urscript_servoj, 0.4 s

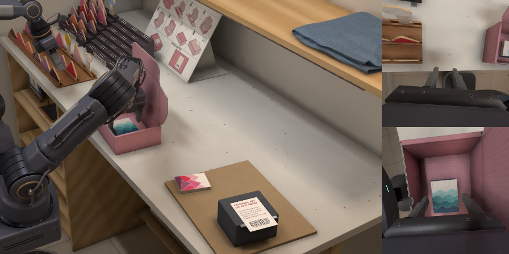R joints 5 41 46 94 -37 63 -33, 455 -1 47, 1 26 -97, 100 -8 -1, 84. L joints -41 -17 -45 111 -24 63 -2, 365 331 130, 30 -14 -94, -6 -99 12, 34. Torso joints 356. Base. Camera -262 -1525 1043, 46 72 -52, 85 -53 2
servoj([0.0937, 0.7115, 0.8029, 1.6405, -0.6526, 1.1040, -0.5691]) # right
rq_move(59) # right
servoj([-0.7224, -0.2917, -0.7922, 1.9391, -0.4249, 1.1036, -0.0425]) # left
rq_move(176) # left
set_torso([0.356])
set_base([0.000, 0.000, 0.0000])

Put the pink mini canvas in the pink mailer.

servoj([0.2852, 0.4464, 0.8865, 1.6435, -0.4776, 1.2870, -0.7342]) # right
rq_move(32) # right
set_base([0.000, 0.000, -0.0004])
